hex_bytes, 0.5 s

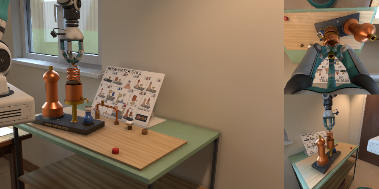R -316 151 1321, 1 100 0, 5 0 100, 13, tips 0 -14 147, 13 -4 147, 8 11 146, -9 12 147, -15 -5 147. Base. Camera 492, 1 23 97, 100 -3 0

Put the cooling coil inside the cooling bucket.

8007FD87C825805800FF18008008007FE7F47FE7FD80D80C80080080080D7F47FF800800800
